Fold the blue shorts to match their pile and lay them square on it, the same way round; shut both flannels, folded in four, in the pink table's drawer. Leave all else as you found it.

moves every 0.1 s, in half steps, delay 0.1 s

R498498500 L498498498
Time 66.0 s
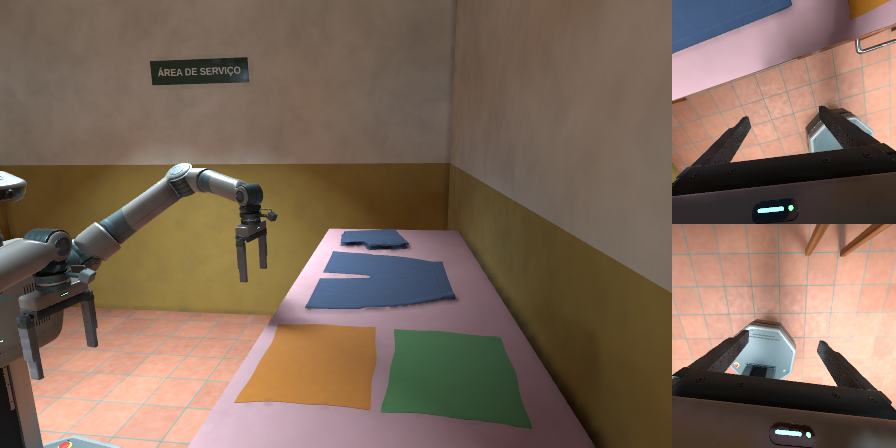C513 R345624462500600500472500404128e322571382 L427616582500600500472500404128e356541630

E510501
E535503
E568505
E597508
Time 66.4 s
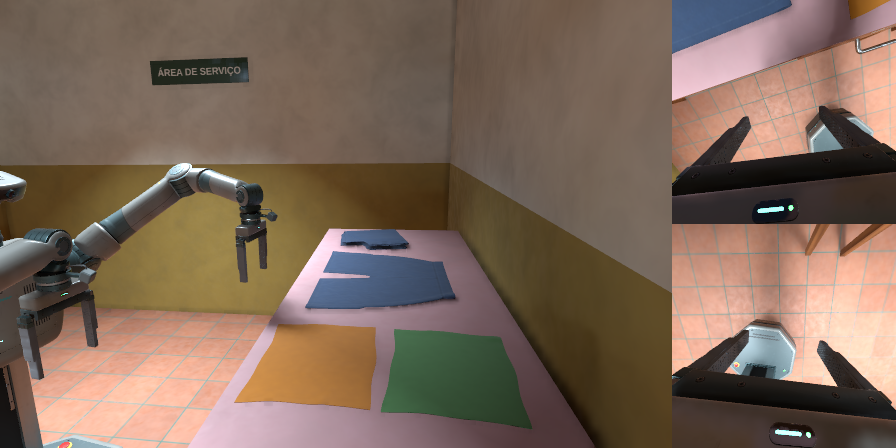C513 R345624462500600500472500404128e322571382 L427616582500600500472500404128e357541630

E612509
E608509
E585507
hold
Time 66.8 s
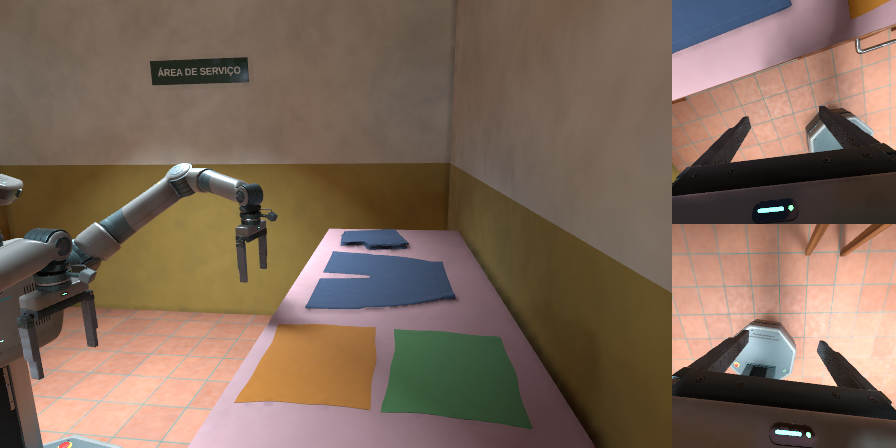C513 R345624462500600500472500404128e322571382 L427616582500600500472500404128e357541630

hold
hold
hold
hold
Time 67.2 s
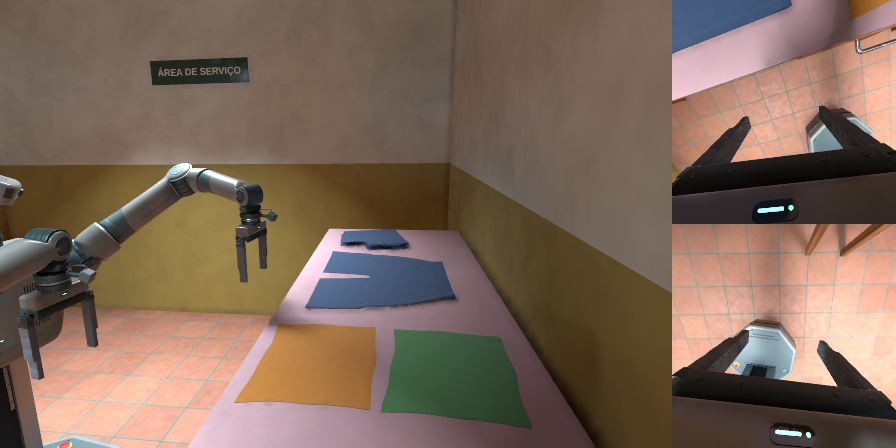C513 R345624462500600500472500404128e322571382 L427616582500600500472500404128e357541630

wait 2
E496503
E478518
E448543
E414571
E387593
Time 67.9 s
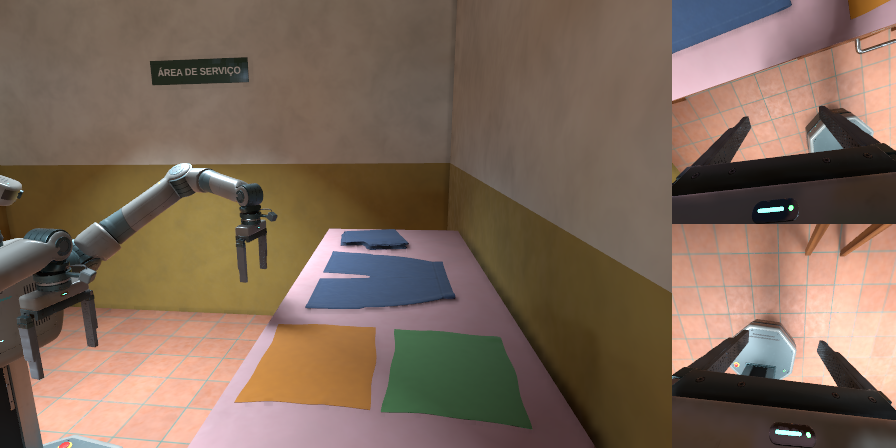C513 R345624462500600500472500404128e322571382 L427616582500600500472500404128e357541630

E373604
E375603
E394588
E426561
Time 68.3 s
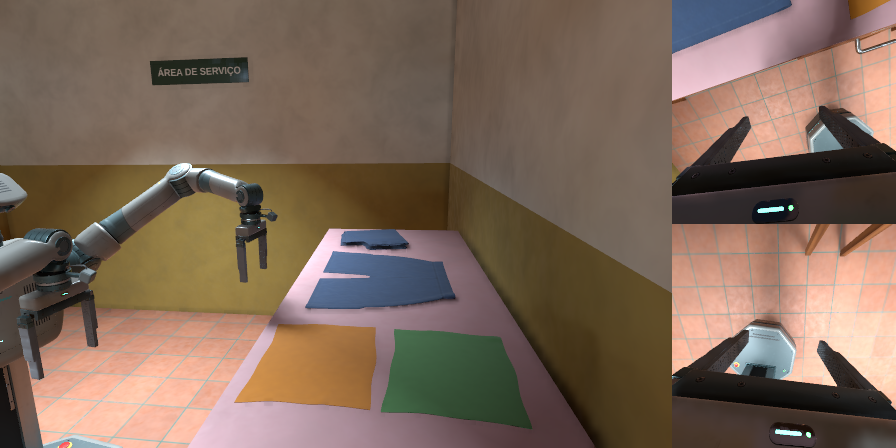C513 R345624462499600500472500404128e322571382 L427616582500600500472500404128e357541630

hold
R498500498
hold
hold
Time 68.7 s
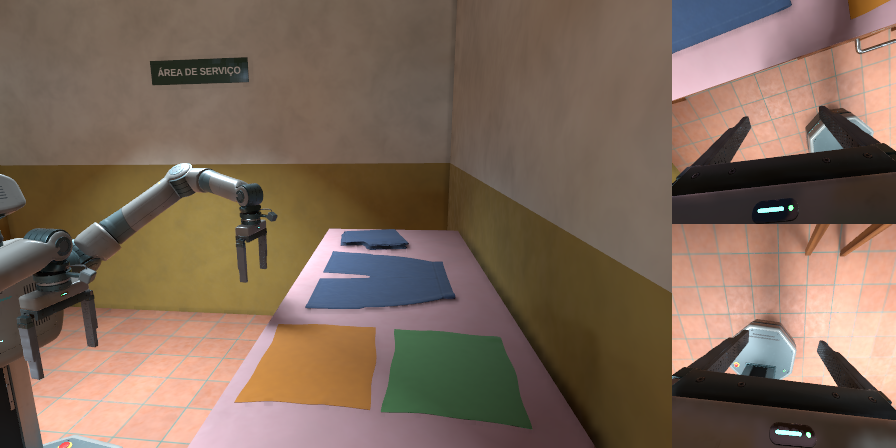C513 R345624462500600500472500404128e322571382 L427616582500600500472500404128e357541630

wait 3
R498496499 L498496501
R498490499e500496500 L498490501e503494497
R498482499e500486500 L498482501e503486497
R498474499e500476500 L498472499e503476497
